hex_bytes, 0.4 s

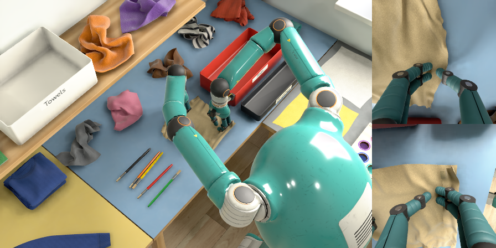R 72 1597 1103, 0 100 0, 75 0 -66, 8, tips 0 -14 146, 12 11 146, -12 11 147. L -88 1597 1176, 0 100 1, -76 0 66, 6, tips 0 12 145, 12 -11 146, -12 -11 147. Base. Camera 1614, -3 82 57, 100 4 0

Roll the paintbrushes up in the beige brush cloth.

827899804800800800FFF80081E7FE800800800800800800800800800800800800EBF800800800800800800800800800800800800
